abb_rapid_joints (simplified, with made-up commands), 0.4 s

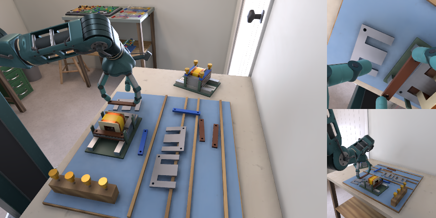R joints -19 6 95 41 -88 109, 395 190 86, 0 5 -100, 5 -100 -5, 74, tips 0 -24 147, 48 28 152, -50 29 152. Torso joints 796. Base. Camera 665 -288 455, -21 74 -64, 97 25 -3
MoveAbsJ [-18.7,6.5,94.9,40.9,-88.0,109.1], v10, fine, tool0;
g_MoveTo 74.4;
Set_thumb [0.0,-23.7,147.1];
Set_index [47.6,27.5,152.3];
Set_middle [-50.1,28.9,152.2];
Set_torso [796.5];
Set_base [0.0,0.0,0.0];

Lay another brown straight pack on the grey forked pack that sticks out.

MoveAbsJ [-13.9,5.7,94.2,40.3,-88.7,106.0], v100, fine, tool0;
g_MoveTo 58.9;
Set_thumb [0.0,-23.3,146.9];
Set_index [14.5,8.2,143.7];
Set_middle [-16.0,8.9,144.2];
